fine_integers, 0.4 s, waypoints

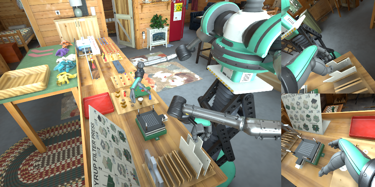R 474 -143 114, -41 61 -68, 91 33 -25, 96, tips 15 -12 123, 21 106 124, 4 106 125, -13 107 122, -28 104 102. L 264 277 179, -7 10 -99, 96 27 -4, 24, tips 15 -27 124, 24 -65 126, 6 -66 125, -10 -40 66, -22 -39 60. Base. Camera 528 661 719, -5 -81 -58, -99 10 -5
47400,-14348,11393,-14370,-18417,-3171,9600,1495,-1206,12306,2111,10567,12423,395,10634,12532,-1254,10670,12162,-2815,10437,10222,26387,27673,17914,-18379,-24094,-541,2364,1496,-2689,12428,2384,-6475,12575,628,-6631,12521,-1023,-4026,6572,-2159,-3873,5951,0,0,0

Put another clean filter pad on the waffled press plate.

47392,-14341,11402,-14370,-18419,-3171,9600,1492,-1200,12307,2113,10562,12425,393,10631,12533,-1256,10666,12164,-2816,10434,10224,26407,27675,16684,-18396,-24113,-571,854,1501,-3033,12413,2363,-6190,12555,627,-6322,12501,-1023,-4026,6672,-2059,-3873,5951,-2,8,1
